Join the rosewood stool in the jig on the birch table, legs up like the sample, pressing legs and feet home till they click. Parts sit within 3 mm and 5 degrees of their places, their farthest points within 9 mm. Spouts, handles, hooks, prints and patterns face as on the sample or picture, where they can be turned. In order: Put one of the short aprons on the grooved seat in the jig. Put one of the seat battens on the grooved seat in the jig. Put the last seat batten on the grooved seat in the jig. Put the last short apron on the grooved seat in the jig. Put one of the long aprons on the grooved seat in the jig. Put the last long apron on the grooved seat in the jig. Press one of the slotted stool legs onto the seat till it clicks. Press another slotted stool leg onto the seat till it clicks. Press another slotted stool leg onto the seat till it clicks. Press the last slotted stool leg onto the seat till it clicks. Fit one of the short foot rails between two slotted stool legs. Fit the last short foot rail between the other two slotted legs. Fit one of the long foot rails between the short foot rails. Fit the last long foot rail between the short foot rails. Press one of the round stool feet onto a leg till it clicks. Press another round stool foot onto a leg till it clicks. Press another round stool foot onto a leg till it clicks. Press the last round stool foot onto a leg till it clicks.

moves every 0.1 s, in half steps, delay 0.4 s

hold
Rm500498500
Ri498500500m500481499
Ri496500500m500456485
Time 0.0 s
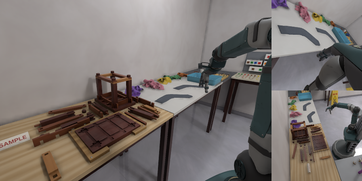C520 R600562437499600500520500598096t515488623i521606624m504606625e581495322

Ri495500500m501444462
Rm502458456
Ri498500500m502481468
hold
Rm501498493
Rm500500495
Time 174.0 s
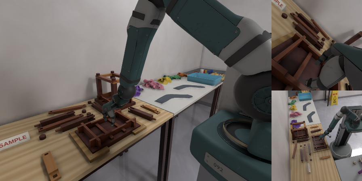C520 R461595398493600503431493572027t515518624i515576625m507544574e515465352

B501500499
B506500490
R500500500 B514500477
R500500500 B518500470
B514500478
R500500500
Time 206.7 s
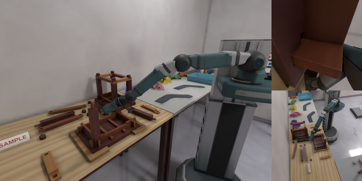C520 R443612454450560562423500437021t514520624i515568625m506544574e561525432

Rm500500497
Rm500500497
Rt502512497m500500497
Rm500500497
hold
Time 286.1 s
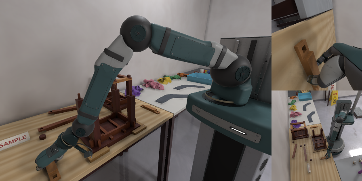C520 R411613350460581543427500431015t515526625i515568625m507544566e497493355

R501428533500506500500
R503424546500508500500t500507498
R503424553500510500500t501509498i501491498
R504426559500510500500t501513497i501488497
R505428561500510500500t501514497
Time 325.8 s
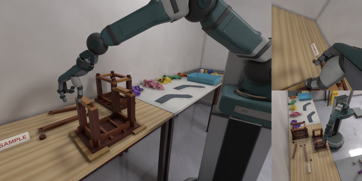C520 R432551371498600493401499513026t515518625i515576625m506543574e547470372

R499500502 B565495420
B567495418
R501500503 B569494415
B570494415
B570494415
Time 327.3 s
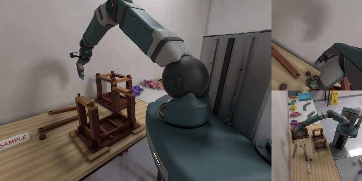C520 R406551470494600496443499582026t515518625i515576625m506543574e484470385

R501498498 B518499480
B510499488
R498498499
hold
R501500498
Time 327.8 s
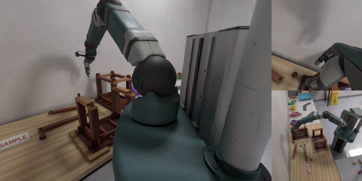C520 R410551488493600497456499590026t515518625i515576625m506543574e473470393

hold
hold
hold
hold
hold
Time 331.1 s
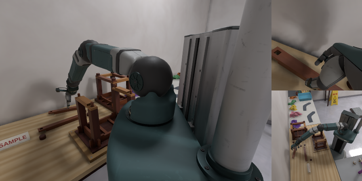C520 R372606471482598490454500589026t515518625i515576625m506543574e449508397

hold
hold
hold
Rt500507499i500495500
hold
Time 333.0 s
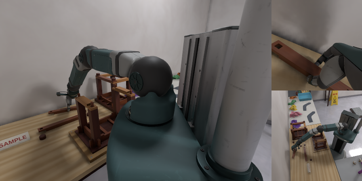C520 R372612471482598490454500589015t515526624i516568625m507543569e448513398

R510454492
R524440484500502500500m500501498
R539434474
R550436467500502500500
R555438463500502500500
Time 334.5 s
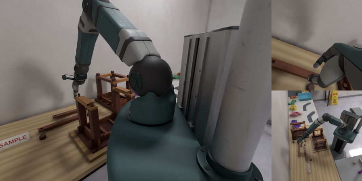C520 R397581454481598492458499591011t515528624i515566625m507543570e463468386

R496506502501498498500t500491500i500509500
R490514505501496498500
R480530509503492495500
R470546515505486491500
R460564520507478488500
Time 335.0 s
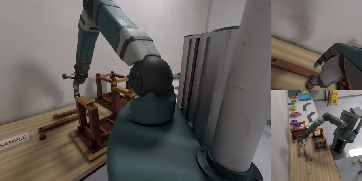C520 R397580453481598491458500591014t515526624i515568625m507543573e463467386

R453576523511474486500
R457578521510476487500
R467570515508482491500
R480550509505490496500
R492532505
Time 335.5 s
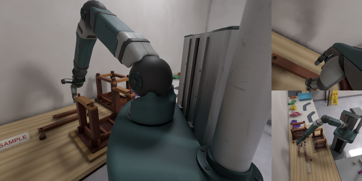C520 R391589456488599493448500586026t515518624i515576625m507543574e458477390

R499516502
R500506500500500500500
hold
hold
R500506500
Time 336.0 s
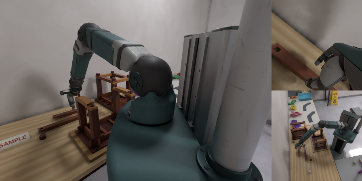C520 R385605460496600497437500578026t515518624i515576625m507543574e452493394

R500514500
R498524499
R498530499
R500528500
R500520500
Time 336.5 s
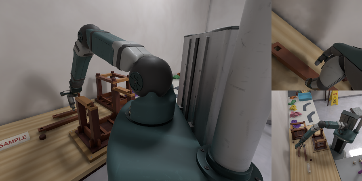C520 R385606460496600497437500578026t515518624i515576625m507543574e452494395

hold
hold
hold
R500500500t500505500i500495500
hold
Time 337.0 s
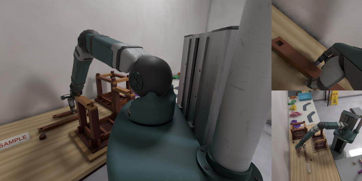C520 R384612460496600497437500578026t515518624i515576625m507543574e451498396

Rt500505500i500495500
Rt500504500i500495500
Rt500504500
Rt500499500i500499500
Rt500504499i500495499
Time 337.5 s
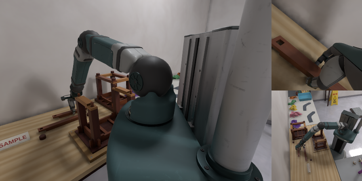C520 R384613460496600497437500578020t515522624i515572625m507543574e450499396

Rt501509498i501490498m500500497
Rt501512497i502488497
Rm500500497
Rt501513497i502488497m500500497
Ri501488497m500500497
Rm500500497
Rm500500497
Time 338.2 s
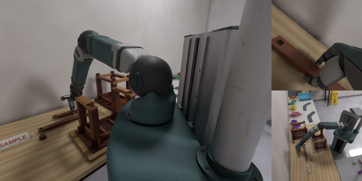C520 R384613460496600497437500578015t515525624i515567625m507543571e450499396

hold
R500494500m500500497
R500486500
R504470500
R511452497500502500500m500501498
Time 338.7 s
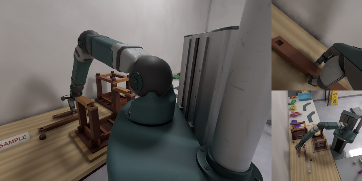C520 R384613460496600497437500578015t515525624i516567625m507543567e450499396

R524436496
R537426492500504500500
R547422491500506500500
R555424491500506500500
R555432491498506499500
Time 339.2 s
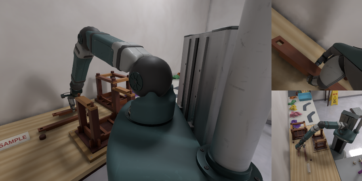C520 R385607460496600497437500578015t515525624i516567625m507544564e452494395

R549440492498506499500
R538454495
R525470497
R514484497
hold
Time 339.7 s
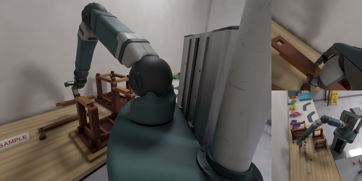C520 R397589458495600497441499581015t515525624i516567625m507544563e460475390

R502496501500500500500
hold
hold
R500500500 B496500504
B485500517
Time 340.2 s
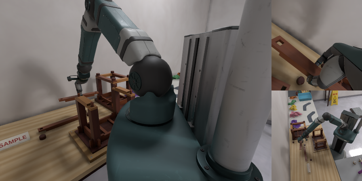C520 R403582457496600497443500582015t515525624i516567625m507544563e465468387

B469499534
R504496498 B455498548
R504496498 B446498557
B443497561
B446498558
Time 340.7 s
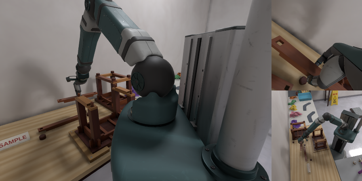C520 R402582452496600497440500580015t515525624i516567625m507544563e466468386

B455498549
B469499534
B486500518
R496502502
hold
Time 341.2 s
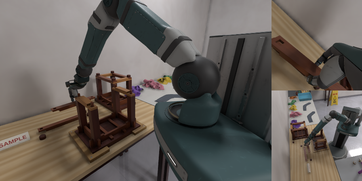C520 R408581427496600496425500566015t515525624i516567625m507544563e483468375

hold
R503496499
hold
hold
hold
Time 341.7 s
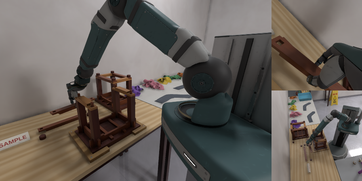C520 R409582422497600496422500563015t515525624i516567625m507544563e488468372

hold
R507494504500502500500
R514486511500504500500
R530474523500506500500
R546462532500508500500
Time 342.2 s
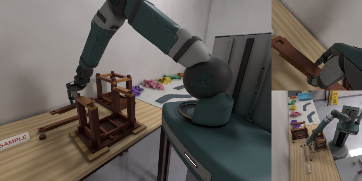C520 R409581421497600496422500562015t515525624i516567625m507544563e488468372

R560448541500512500500
R572440539500514500500
R581432528501512498500
R584430508499510497500
R582432484499508497500
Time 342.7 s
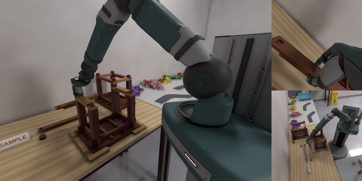C520 R416575426496600497425499566015t515525624i516567625m507544563e493464372

R577436462
R567448454
R554462458
R535484472
R519502484
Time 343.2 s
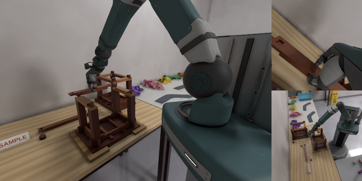C520 R437558428496600497432500573015t515525624i515567625m507544563e508451367

hold
hold
R500500500
hold
hold
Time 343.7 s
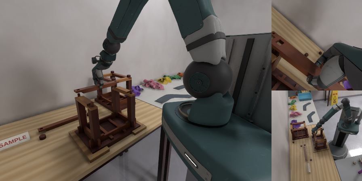C520 R447553420497600497432500573015t515525624i515567625m507544563e519443357

R500502500
R500504500501502503500
R500510500
R500514500
R500518500
R500518500
R500518500
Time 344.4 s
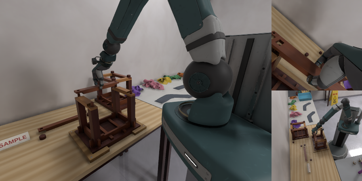C520 R447554420496600497432500573015t515525624i515567625m507544563e519443357

R500516500
R500512500
R500508500
hold
hold
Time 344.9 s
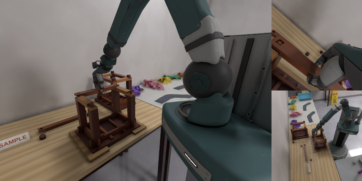C520 R447558420496600497432499574015t515525624i516567625m507544563e517444359

R500502500
Rt501509498i501491498m500501500
R500502500t500503499i500497499m500501500
Rt500499500i500501500m500499500
Rt500497500i500503500m500499500
Rt500496500i500504500
Rt500496500
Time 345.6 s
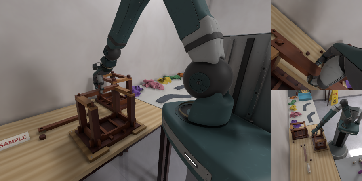C520 R447559420496600497432499574017t515525624i515568625m507545563e516445360

Ri500503500m500500503
Ri500502500m500499506
Ri500502500m500499508
hold
Rm499501505
hold
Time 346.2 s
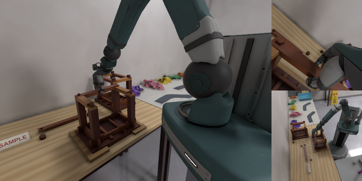C520 R447560420496600497432499574023t515520624i515573625m507544564e516445360

Rm500500503
R500498500
R500490500m500500501
R500480500t500504500i500496500
R505466503
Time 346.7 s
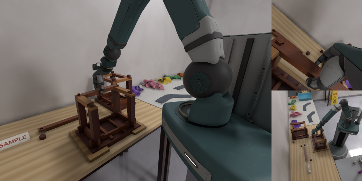C520 R447559420496600497432499574024t515520624i515574625m506544573e516445360

R511460509501500498500i500496500
R523472521502502497500t500503500i500496500
R534492532502506497500t500503500i500496500
R541502541502508497500i500496500
R542504542502510497500t500503500i500496500
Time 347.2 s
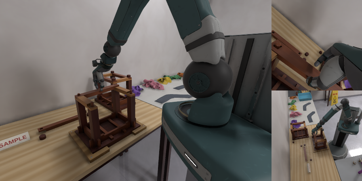C520 R447554421496600498433499574019t515523624i515571625m506543574e518444358

R542504542502508497500i500496500
R542502539502508497500t500503500i500496500
R533502531501506498500t500498500i500495500
R523502521501504498500i500495500
R512502512i500495500
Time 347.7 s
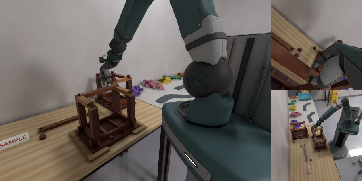C520 R456553429498600499437500578013t515527624i516566625m506543574e522443359

Ri500495500
Ri500495500
Ri501495500
Ri501495500
Rt500501501
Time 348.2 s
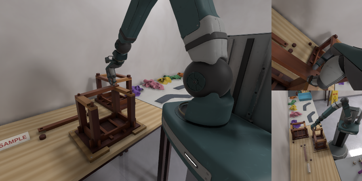C520 R462553435500600500440500580011t515525624i516559626m506543574e523443361

Rt500506499i500495498m500500499
Rt500505500i500497499m501500500
Rt500506500i500499500m500500501
Rt500504501m500500501
Rt500504500
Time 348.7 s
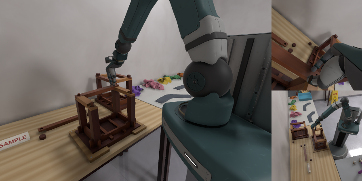C520 R462553435500600500440500580008t515525624i517553626m506543574e523443361

Rt500505500
Rt500506500
R500504500t500505500
R502510501t500505500
R503516499t500505500
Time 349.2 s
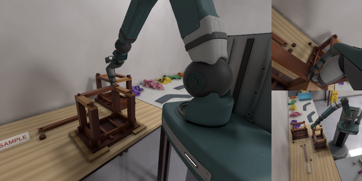C520 R462553435500600500440500580000t515533624i517551625m506543575e523443361

R501520498
R501526498t500507498i501494498m500500499
R501528498t501511496i502488496m500500497
R501528498t501514494i502485494
R503530499m500500497
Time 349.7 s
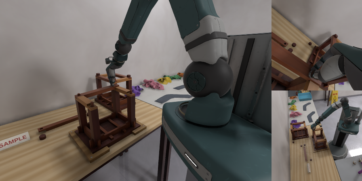C520 R462554435500600500440500580000t515539625i517552626m506543575e522443362

R502532501m500500497
R502534501m500500497
Rm500500497
R502534501498500499500m500500497
Rm500500497
Rm500500497
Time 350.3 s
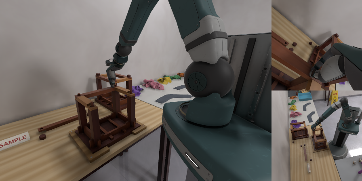C520 R463556435500600501440499580000t515540624i517550625m506544571e521444363

R502526501m500500497
R502518501t502513496m500500497
R493500496t501508497i501493497m500500499
R483478490500496500500t501494500i500508501m500500505
R465468484501494503500t501481501i499522501m500498508
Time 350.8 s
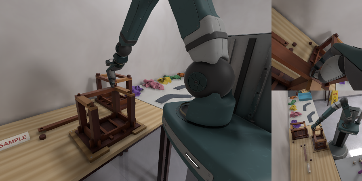C520 R463556435499600500440499580000t515540624i517550625m506544566e521444363

R453472474499492502500t500478501i498525500m500499508
R453488477499492502500m500499504
R465498484499494502500m500500502
R482500491i500503500m500501502
R491500495500498500500
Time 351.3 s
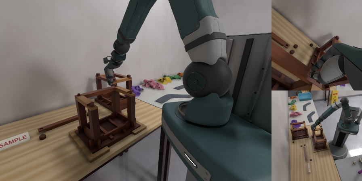C520 R459553433499600500438500579000t515535624i517557626m506543568e522443360

R497500498
hold
hold
B505500494
B515500480
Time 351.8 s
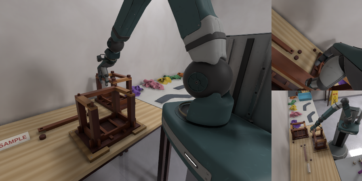C520 R452551429498600499435500576027t515518625i515576625m506543574e520443359

B529499461
R497502501 B541498443
R499502502 B550497432
B553496429
B553496429
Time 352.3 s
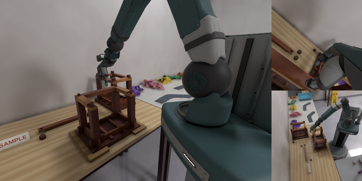C520 R451551430498600499436500577027t515517625i515576625m506543574e518443359

B548497436
B538497450
B526498465
B512499484
R501498498
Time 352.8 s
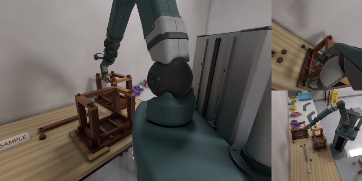C520 R450551449499600500455500589027t515517625i515576625m506543574e500443365

hold
hold
hold
hold
hold
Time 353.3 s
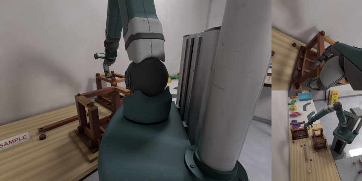C520 R451551458499600499465500594027t515517625i515576625m506543574e492443369

R493506496500498500500
R480514490500496500500
R462528482499492502500
R444540473499490502500
R428552468499486502500
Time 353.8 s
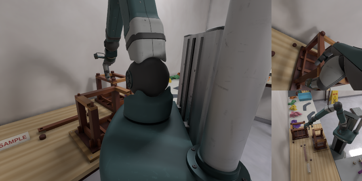C520 R451551458498600500464500593027t515517625i515576625m506543574e492443369

R418560462499484502500
R413562459498484503500
R411562458500486504500
R411562458500486504500
R411562458498486503500
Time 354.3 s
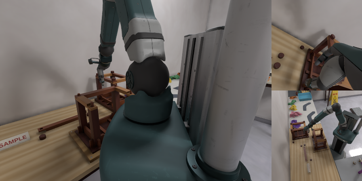C520 R440559453498600499457500590027t515517625i515576625m506543574e487446372

R412562456498486503500
R411562458498486503500
R412562456498486503500
R414562457498488503500
R414564457498488503500
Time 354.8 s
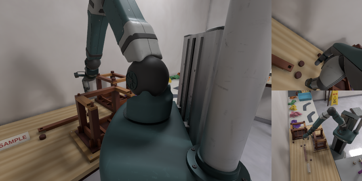C520 R418575443495600497445500584027t515517625i515576625m506543574e473454379

R416564461498488503500
R427562466498490503500
R445558471499492502500
R466548482
R485532491501498503500
